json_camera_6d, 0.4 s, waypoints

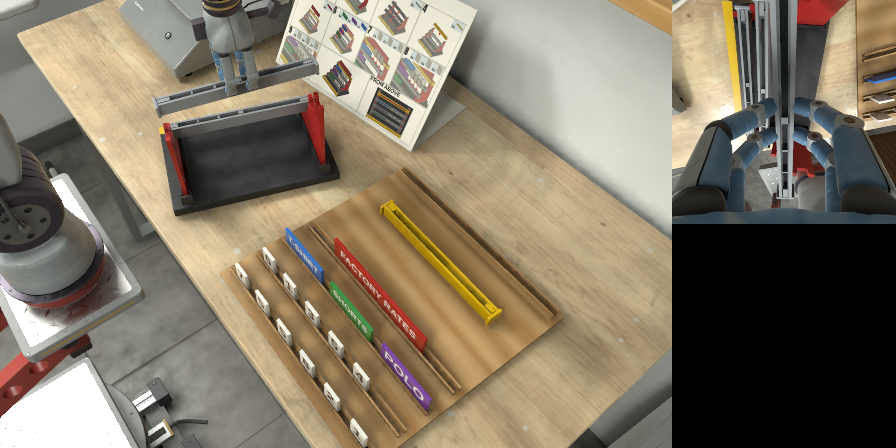R -171 -250 1019, 1 55 84, 38 77 -51, 13, tips 18 -14 146, 18 16 146, -18 15 146, -18 -14 146. Base. Camera 900, 0 -60 -80
{"arm": {"position": [-0.171, -0.250, 1.019], "rotation": [0.927, -0.318, 0.201, 0.376, 0.772, -0.512], "gripper": 0.013, "thumb": [0.018, -0.014, 0.146], "index": [0.018, 0.016, 0.146], "middle": [-0.018, 0.015, 0.146], "ring": [-0.018, -0.014, 0.146]}, "base": [0.000, 0.000, 0.000]}

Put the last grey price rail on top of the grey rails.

{"arm": {"position": [-0.173, -0.224, 1.056], "rotation": [0.956, -0.254, 0.149, 0.294, 0.801, -0.522], "gripper": 0.000, "thumb": [0.018, 0.009, 0.134], "index": [0.018, -0.019, 0.127], "middle": [-0.018, -0.019, 0.127], "ring": [-0.018, 0.018, 0.127]}, "base": [0.000, 0.000, 0.000]}
